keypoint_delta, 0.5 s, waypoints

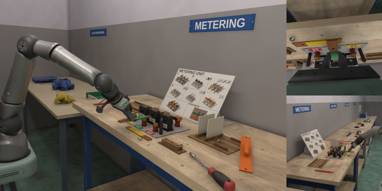R -46 321 1018, 52 76 39, -59 -1 81, 24. Base. Camera 385, 1 21 98, 100 -4 0

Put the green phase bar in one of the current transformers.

R544500533485500520514500481 B500500500
